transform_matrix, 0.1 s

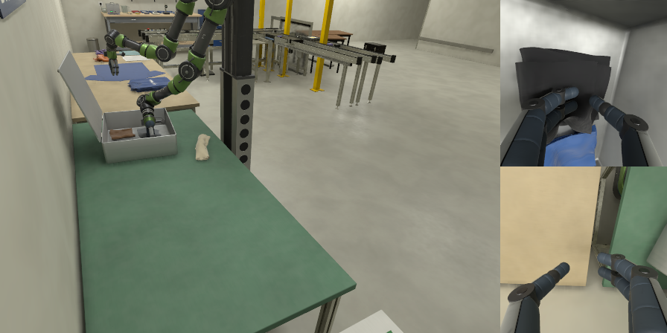R 512 -582 265, 6 5 -100, -17 98 4, 40, tips 0 -29 146, 12 28 147, -12 28 146. L 436 107 41, 4 41 -91, 10 91 41, 16, tips 0 17 146, 12 -16 147, -12 -16 147. Base. Camera 701 1682 817, -42 -75 -51, -88 46 4
right matrix: -0.983 -0.173 0.059 0.512 -0.170 0.984 0.046 -0.582 -0.067 0.035 -0.997 0.265; gripper: 0.040; thumb: 0.000 -0.029 0.146; index: 0.012 0.028 0.147; middle: -0.012 0.028 0.146
left matrix: -0.994 0.096 0.043 0.436 0.106 0.906 0.410 0.107 0.000 0.413 -0.911 0.041; gripper: 0.016; thumb: 0.000 0.017 0.146; index: 0.012 -0.016 0.147; middle: -0.012 -0.016 0.147
base: 0.000 0.000 0.000

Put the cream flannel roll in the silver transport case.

right matrix: -0.983 -0.173 0.059 0.512 -0.171 0.984 0.046 -0.581 -0.066 0.035 -0.997 0.265; thumb: 0.000 -0.029 0.145; index: 0.012 0.028 0.146
left matrix: -0.994 0.096 0.044 0.438 0.106 0.906 0.409 0.113 0.000 0.411 -0.912 0.032
